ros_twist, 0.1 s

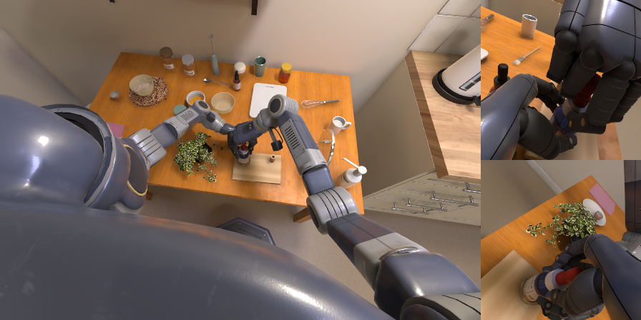R 408 140 121, 0 -1 -100, -46 89 -1, 22, tips 11 28 124, 25 64 125, 6 66 125, -10 43 56, -22 42 51. L 414 141 75, -60 -57 -56, -69 73 0, 37, tips 15 -18 125, 24 -70 125, 5 -70 125, -10 -43 56, -22 -42 50. Base. Head 22 66. Camera 89 24 783, 38 15 -91, 38 -93 0

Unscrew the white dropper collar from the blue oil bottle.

right_twist: {linear: {x: -0.004, y: -0.004, z: 0.002}, angular: {x: -0.03, y: 0.00, z: 0.10}}
right_gripper: {position: 0.008}
right_thumb: {thumb_x: 0.008, thumb_y: -0.031, thumb_z: 0.011}
right_index: {index_x: -0.001, index_y: 0.012, index_z: 0.000}
right_middle: {middle_x: 0.000, middle_y: 0.000, middle_z: 0.000}
right_ring: {ring_x: 0.000, ring_y: 0.000, ring_z: 0.000}
right_little: {little_x: 0.000, little_y: 0.000, little_z: 0.000}
left_twist: {linear: {x: 0.000, y: 0.000, z: 0.000}, angular: {x: 0.00, y: 0.00, z: 0.00}}
left_gripper: {position: 0.022}
left_thumb: {thumb_x: -0.024, thumb_y: -0.002, thumb_z: -0.007}
left_index: {index_x: 0.000, index_y: 0.000, index_z: 0.000}
left_middle: {middle_x: 0.000, middle_y: 0.000, middle_z: 0.000}
left_ring: {ring_x: 0.000, ring_y: 0.000, ring_z: 0.000}
left_little: {little_x: 0.000, little_y: 0.000, little_z: 0.000}
cmd_vel: {linear: {x: 0.000, y: 0.000}, angular: {z: 0.00}}
head: {pan: 0.00, tilt: 0.00}
